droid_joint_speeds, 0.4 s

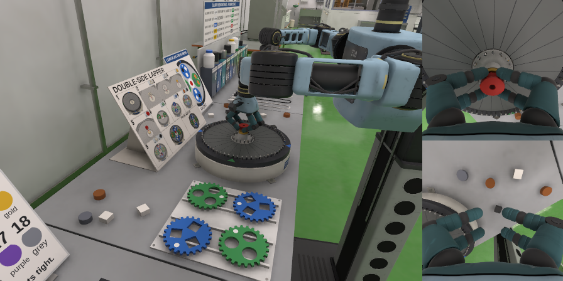R joints 72 88 -69 134 -88 92 2, 342 -311 152, 0 1 -100, -72 -69 0, 26, tips 19 -21 109, 19 21 109, -19 21 109, -19 -21 109. L joints 92 13 -101 98 -89 80 55, 403 -26 90, 0 1 -100, 87 -49 0, 10, tips 19 12 108, 19 -14 109, -19 -14 109, -19 14 109. Torso joints 679. Base. Camera 376 834 503, 14 -87 -47, -98 -17 3

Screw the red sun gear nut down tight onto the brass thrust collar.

[-0.02, 0.00, -0.02, 0.00, -0.02, -0.02, 0.00, 0.77, 0.000, 0.000, 0.000, 0.000, 0.000, 0.000, 0.000, 0.000, 0.000, 0.000, 0.000, 0.000, -0.02, 0.00, -0.01, -0.01, 0.00, -0.01, -2.07, 1.00, 0.000, 0.000, 0.000, 0.000, 0.000, 0.000, 0.000, 0.000, 0.000, 0.000, 0.000, 0.000, 0.009, 0.000, 0.000, 0.000]
